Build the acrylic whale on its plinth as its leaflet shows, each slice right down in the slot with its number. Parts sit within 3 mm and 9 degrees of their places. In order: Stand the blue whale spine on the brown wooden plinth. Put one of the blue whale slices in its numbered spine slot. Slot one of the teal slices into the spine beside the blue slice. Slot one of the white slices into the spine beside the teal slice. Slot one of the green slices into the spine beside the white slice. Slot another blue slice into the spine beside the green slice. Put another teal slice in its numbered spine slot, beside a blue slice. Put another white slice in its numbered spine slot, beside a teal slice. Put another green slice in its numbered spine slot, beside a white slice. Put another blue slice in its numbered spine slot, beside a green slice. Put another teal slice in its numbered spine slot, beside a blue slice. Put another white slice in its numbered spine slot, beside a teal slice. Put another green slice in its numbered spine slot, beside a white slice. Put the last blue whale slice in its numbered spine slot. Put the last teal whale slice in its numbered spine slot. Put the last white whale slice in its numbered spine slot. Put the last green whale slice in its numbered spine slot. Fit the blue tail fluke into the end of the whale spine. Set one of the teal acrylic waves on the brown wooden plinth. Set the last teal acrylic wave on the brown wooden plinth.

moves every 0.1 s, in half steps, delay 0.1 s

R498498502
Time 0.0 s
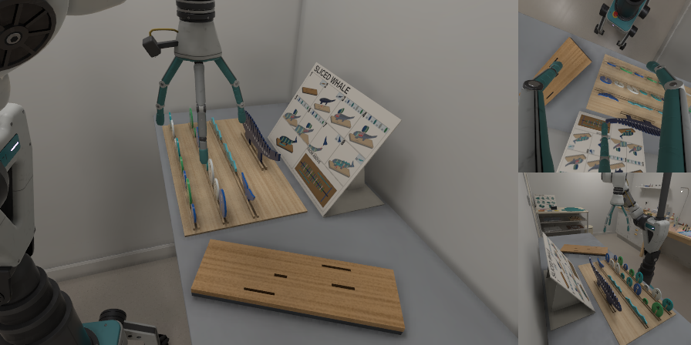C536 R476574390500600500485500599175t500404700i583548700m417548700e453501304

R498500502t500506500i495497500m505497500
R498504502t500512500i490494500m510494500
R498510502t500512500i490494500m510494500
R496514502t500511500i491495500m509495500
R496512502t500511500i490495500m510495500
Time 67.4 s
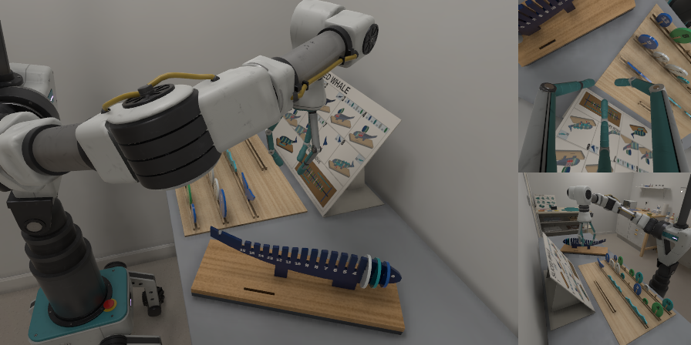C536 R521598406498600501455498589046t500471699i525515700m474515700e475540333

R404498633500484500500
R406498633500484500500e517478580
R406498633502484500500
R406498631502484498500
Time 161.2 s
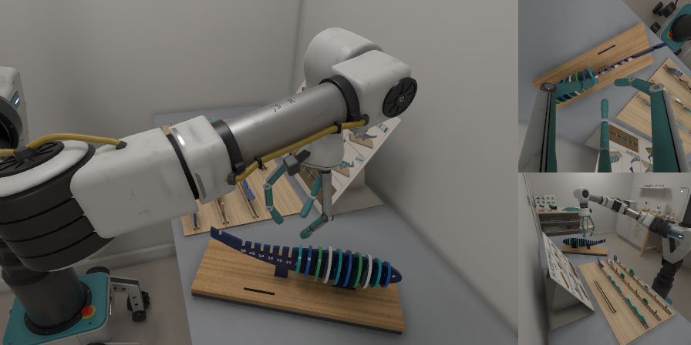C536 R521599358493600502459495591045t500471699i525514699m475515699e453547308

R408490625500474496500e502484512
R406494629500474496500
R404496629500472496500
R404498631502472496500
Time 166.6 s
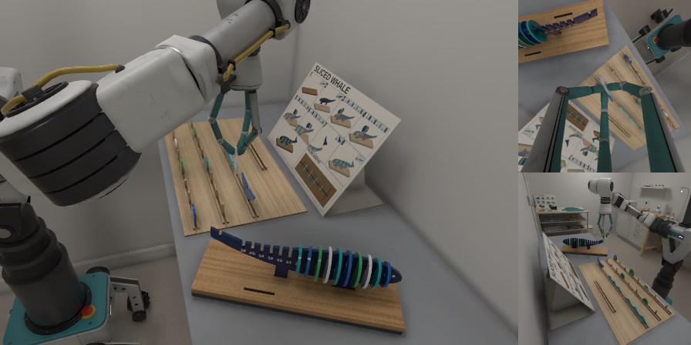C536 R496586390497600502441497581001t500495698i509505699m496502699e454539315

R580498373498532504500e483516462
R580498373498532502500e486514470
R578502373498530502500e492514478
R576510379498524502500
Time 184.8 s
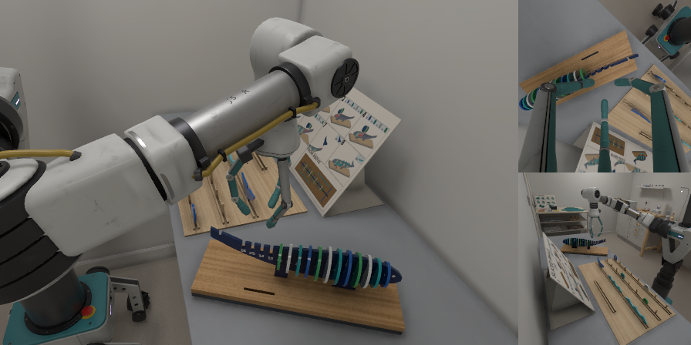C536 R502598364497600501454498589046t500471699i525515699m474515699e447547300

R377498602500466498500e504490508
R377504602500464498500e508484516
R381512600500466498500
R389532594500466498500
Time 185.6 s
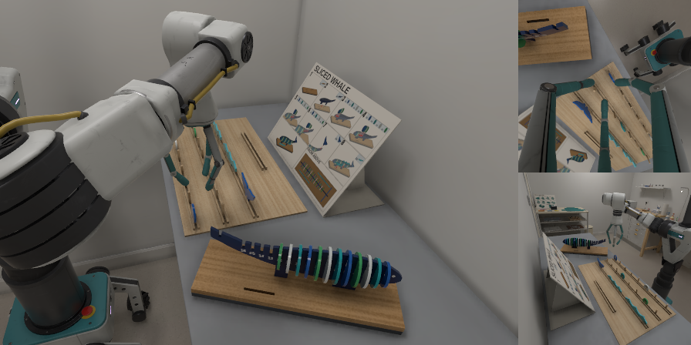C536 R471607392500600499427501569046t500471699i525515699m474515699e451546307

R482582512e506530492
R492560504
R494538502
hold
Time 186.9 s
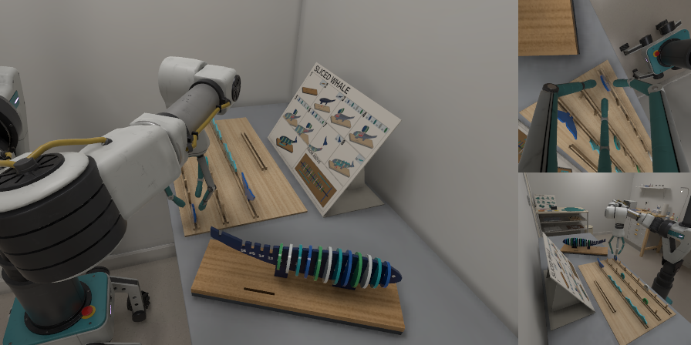C536 R468624394500600500425500566037t500476699i522513699m478513699e453551307

R496514502t500505500i496498500m504498500
R496508500500502500500t500505500i496498500m504497500
Rt500505500i497498500m504497500
R498500500t500505500i497498500m504498500
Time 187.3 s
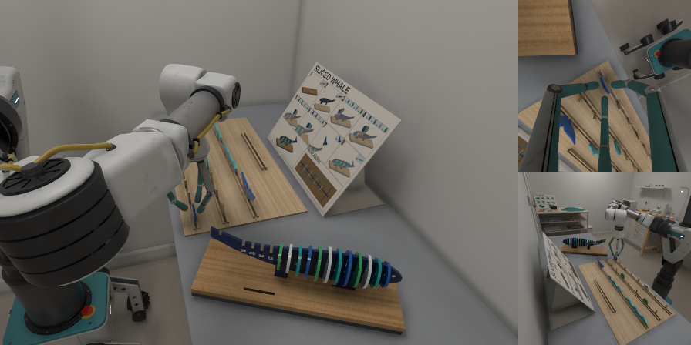C536 R468626394500600500425500567025t500483699i517510699m483510699e453552307

Rt500505500i497498500m504498500
Rt500505500i497498500m504498500
Rt500505500i497498500m504498500
Rt500505500i497498500m504498500
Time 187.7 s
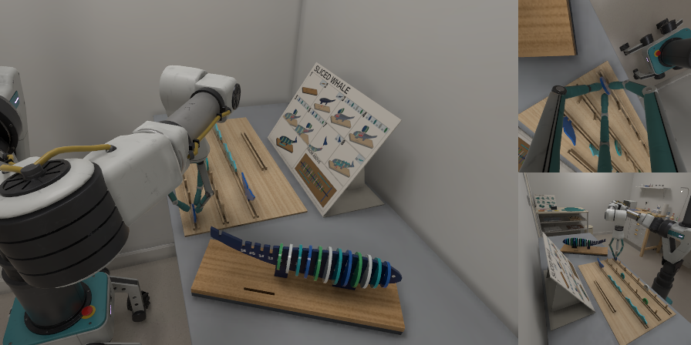C536 R468627394500600500426500567014t500489699i513508699m488507699e453552307

Rt500505500i497498500m504498500
Rt500505500i497498500m504497500
Rt500501500i501500500m504497500
Rt500499500i501500500m504497500
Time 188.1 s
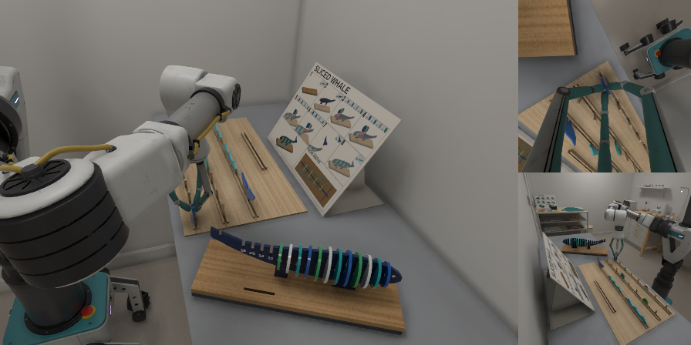C536 R468627394500600500426500567005t500494700i511506700m493504699e453552307

Rm505498500
R498494502t500505498i495497498m504498498
R498482502t500511496i488493496m510495495
R498462502t500515494i483490493m515491492
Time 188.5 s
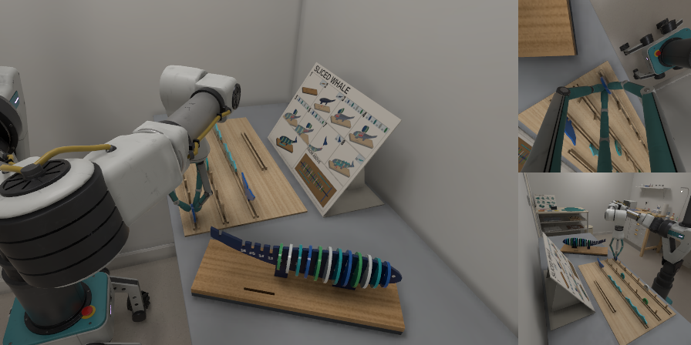C536 R468626394500600500426500567003t500494699i511506699m495503700e453552307

R498432502
R498404502e488468498
R502380498e484458498
R506366492e482456498
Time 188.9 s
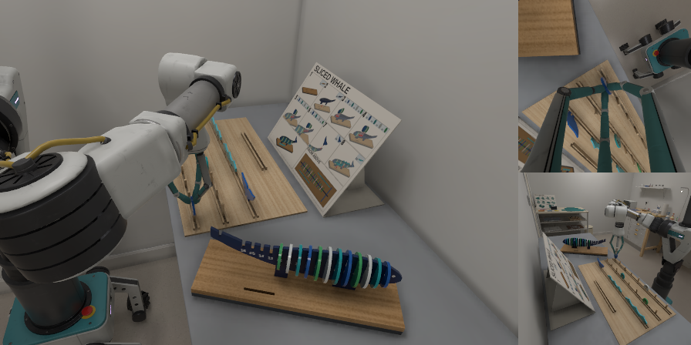C536 R468619394500600500426500567001t500496699i510506699m496503699e453549307

R520366480500506500500e480460496
R532374466500512502500
R553396451500520504500
R569422435500528504500
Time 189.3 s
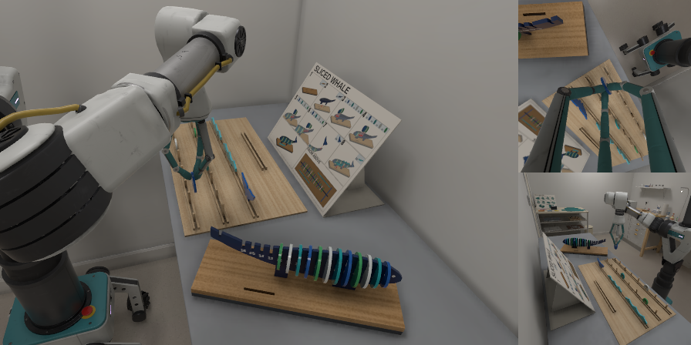C536 R472597391500600500428500569001t500496699i510506699m496503699e449542306

R583450419500534504500
R595472409500536504500
R601486403500538504500
R605496401498538504500e490518480
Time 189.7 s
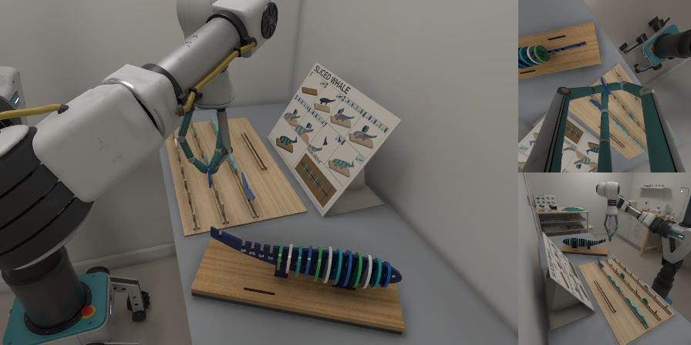C536 R484590379497600501441497580001t500496699i510506699m496503699e447544302

R605500399498538504500e492512486
R603504399498536504500e498508494
R597510405498530502500
R587520415498520502500
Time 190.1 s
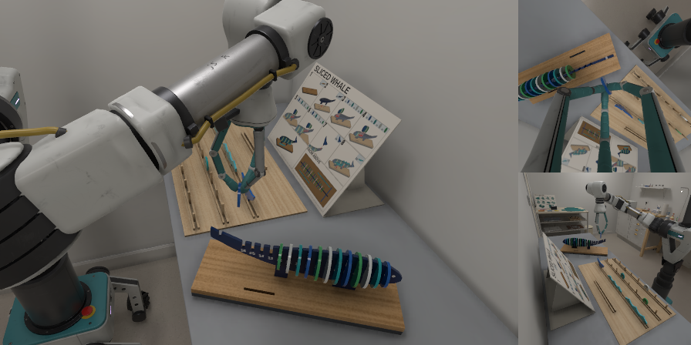C536 R500590364494600502457496590001t500496699i510506699m496503699e446545301

R567530433498512500500
R547532453
R526528472
R512522488
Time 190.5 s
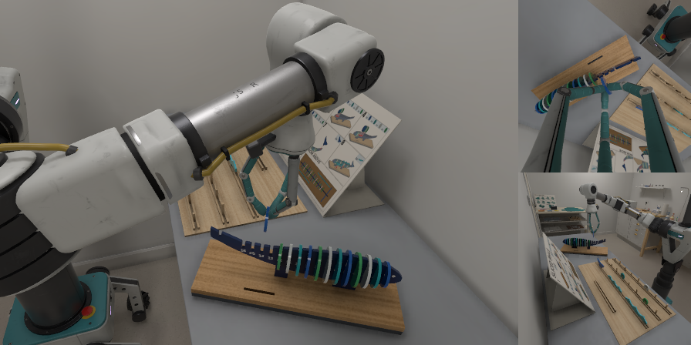C536 R511594354493600502464496593001t500496699i510506699m496503699e447547301

R504512496
hold
hold
hold
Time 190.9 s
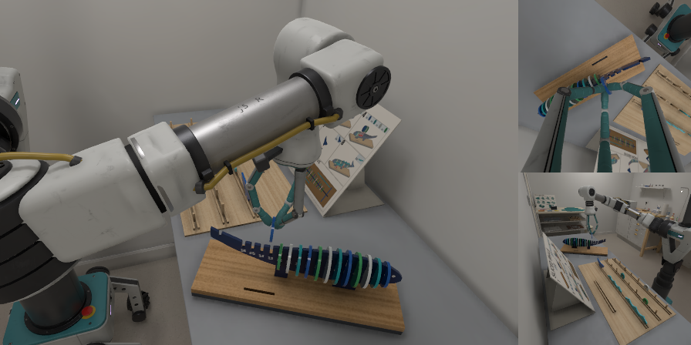C536 R512597352494600502464496593001t500496699i510506699m496503699e447548300

hold
R498512500500502498500
R498526500500506498500
R498540500
R498546500
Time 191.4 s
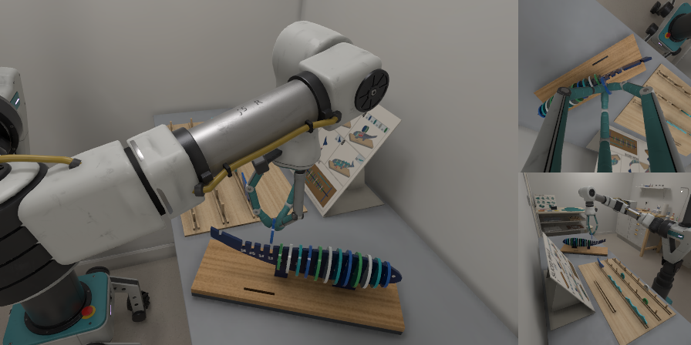C536 R513599352494600502465496594001t500496699i510506699m496503699e447549299

R498550502
R498548502
R496540500
R498528502
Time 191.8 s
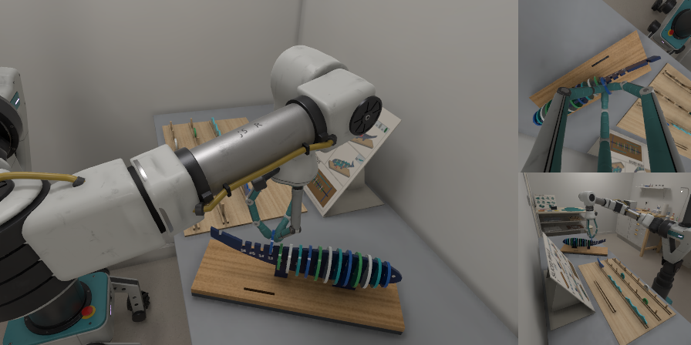C536 R513607352494600502466496594001t500496699i510506699m496503699e447552298

hold
hold
hold
hold
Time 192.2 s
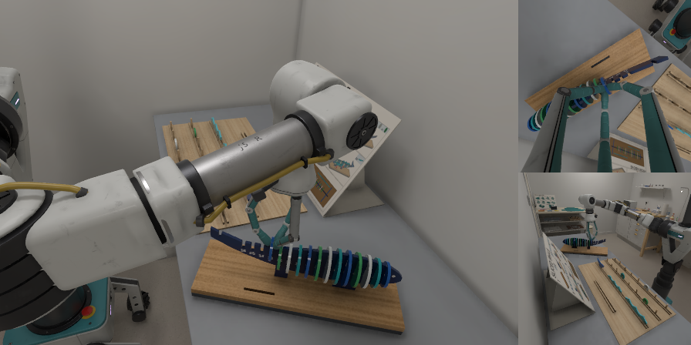C536 R513610352494600502466496594001t500496699i510506699m496503699e447553298

hold
R496496500t500510496i486492494m513492494
R496494500t500502498i493496497m504497497
R496490500t500492501i501500500m494503500
R498484502t500489501i504502501m491505501
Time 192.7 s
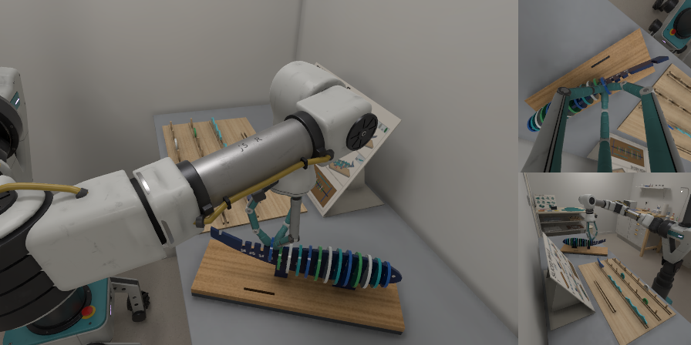C536 R513610352494600502466496594002t500495698i510506699m495503699e446553298

R498482502t500490501
R498484502
Rt500499500m499501500
Rt500501500
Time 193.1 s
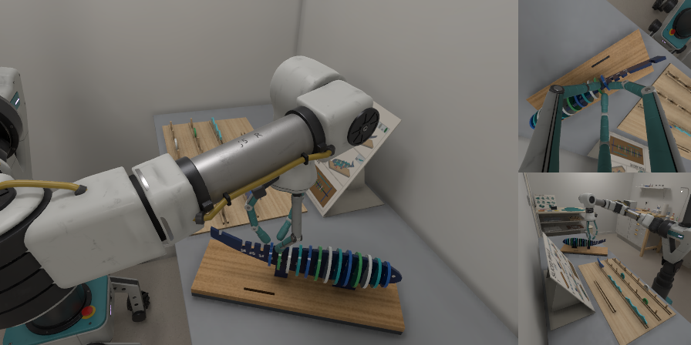C536 R513608352495600502466496594018t500484699i513508700m487508700e447553298

hold
hold
R496480504t500494500i505503500m495503500
R494466508t500489500i510506500m490506500e498486504
R486452524500498498500t500487500i511506500m489506500
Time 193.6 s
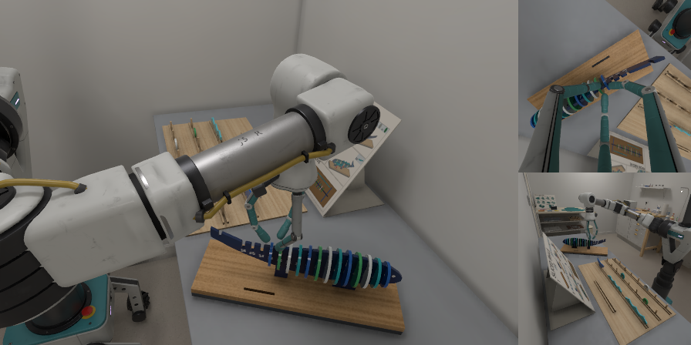C536 R513607352494600502466496594024t500481699i516509700m484509700e447552298

R475448546500496498500t500492500
R461454577500494498500
R451464605500490498500
R442478625500486498500
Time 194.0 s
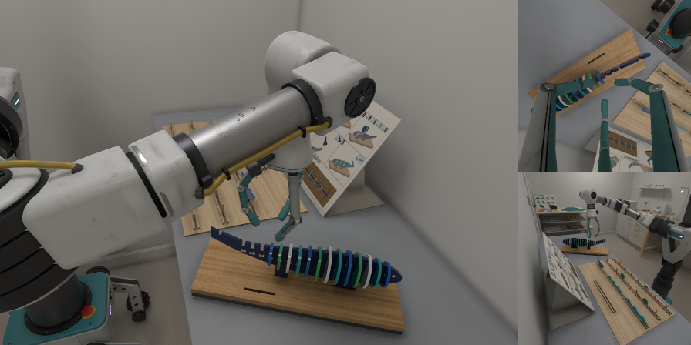C536 R510600359496600502465497593045t500470699i525514700m475514700e448548301

R436488635500482498500e529480546
R434494639500478498500e531478552
R432496639500478498500e531476556
R432496639502478498500e531474562
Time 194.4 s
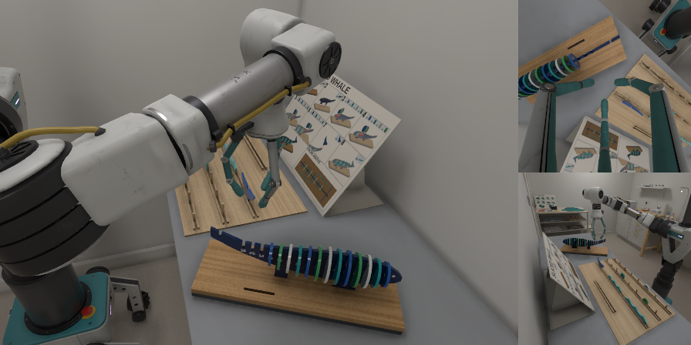C536 R501598379497600501456498590045t500470699i525514700m475514700e452544309

R432496639502478498500
R432496639502476498500
R434496639500476498500
R432498639500476498500
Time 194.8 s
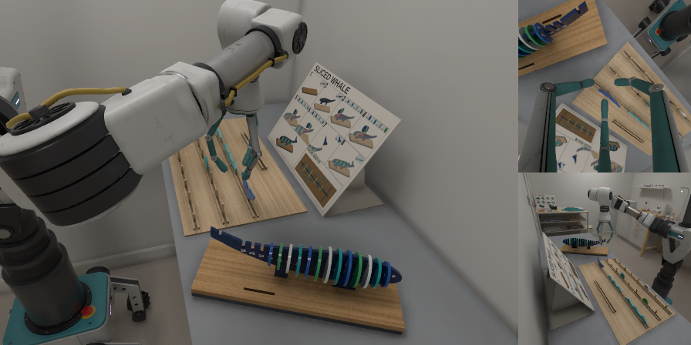C536 R491598400498600501446498584045t500470699i525514700m475514700e458540321

R432498639500478498500
R432500639502478498500e529478604
R432500639500478498500e525478608
R434508639500478498500e520480612
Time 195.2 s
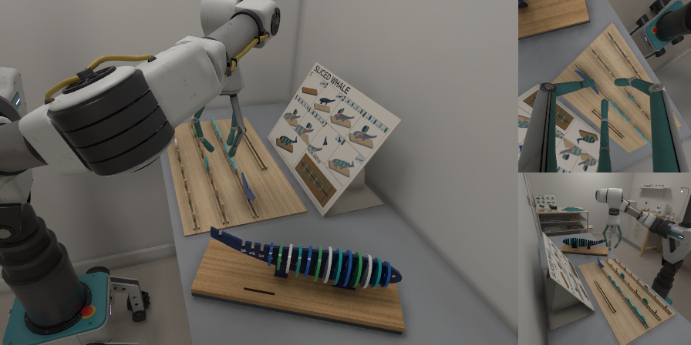C536 R482598420499600500436499577045t500470699i525514700m475514700e462536337

R436518635500478498500
R442540621502480498500
R449560603502484498500
R461584575
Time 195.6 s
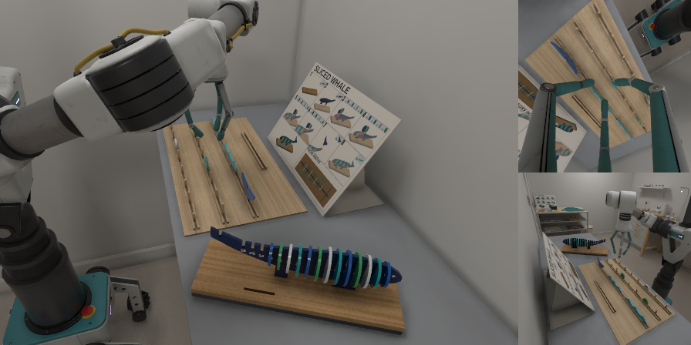C536 R474600438500600499429500570045t500470699i525514700m475514700e464534350

R473598550500494500500
R486594528
R492580514
R494556506
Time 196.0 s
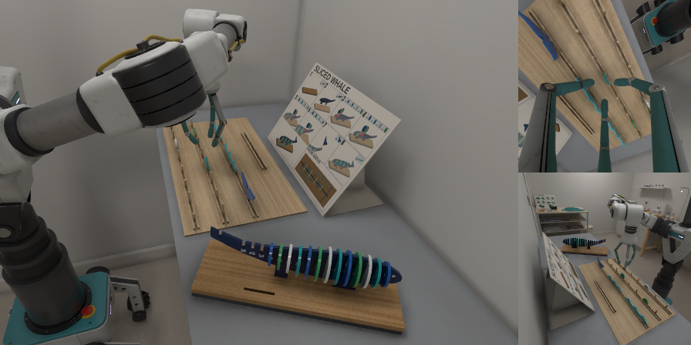C536 R469613448500600499426500567045t500470699i525514700m475514700e467539359

R496536502
hold
R498508500
hold
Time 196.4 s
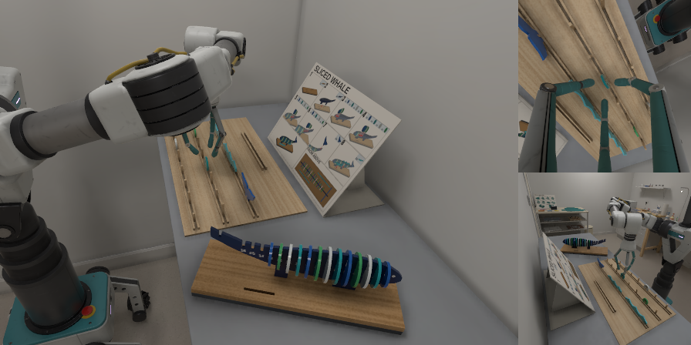C536 R469621448500600500425500567045t500470699i525514700m475514700e468542360

hold
hold
hold
R498508502t500505500i495497500m505497500
R498520502
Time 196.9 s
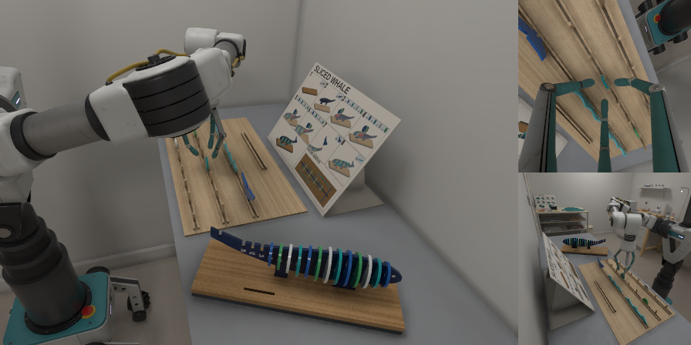C536 R469622448500600500425500567045t500471699i525514700m475514700e469543359

R498528502t500505500i495497500m505497500
R498530500t500505500i495497500m505497500
R498524500t500505500i495497500m505497500
R498518500t500505500i495497500m505497500
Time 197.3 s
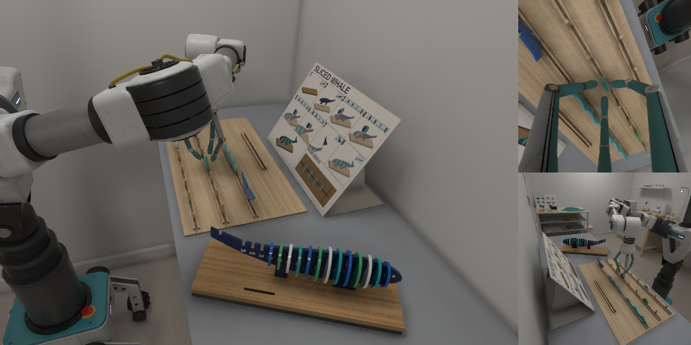C536 R469626448500600500425500567027t500479699i517510700m483510700e469545360

Rt500505500i495497500m505497500
Rt500505500i495497500m505497500
Rt500505500i495497500m505497500
Rt500505500i495497500m505497500
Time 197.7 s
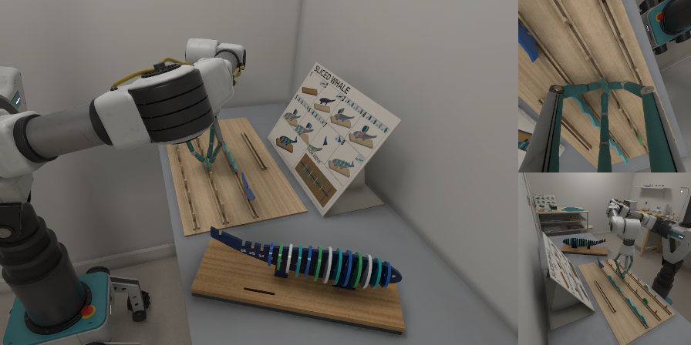C536 R469628448500600500425500567015t500485699i512506700m489507700e469545360

Rt500505500i495497500m505497500
Rt500505500i495497500m505497500
Rt500505500i499500499m501500499
Rt500506500m500501499
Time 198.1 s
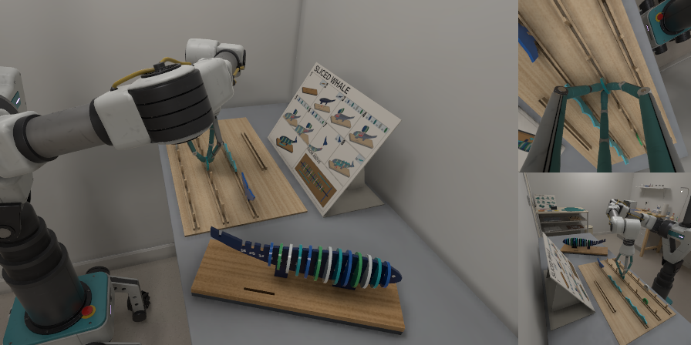C536 R469628448500600500425500567006t500491700i509505701m492503700e470545360

Rt500502500
Rt500503498i490493496m508496497
R496498502t500507496i483489494m514492495
Rt500512495i479487492m518490493
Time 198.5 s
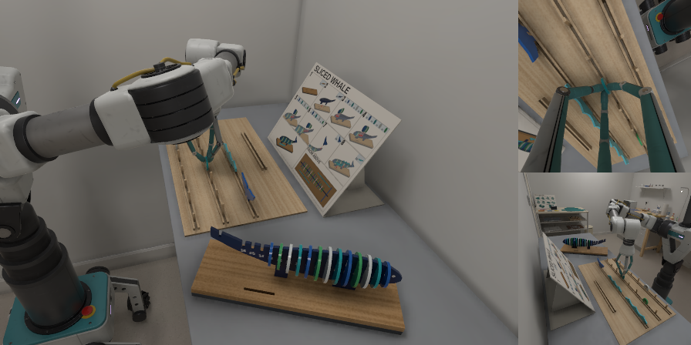C536 R469628448500600500425500567002t500493699i509505700m494502698e470546360

R496496502i480489492m516494494
R498480502t500512495i481489492
R498460502m515495494
R498426502i482489492e488466494
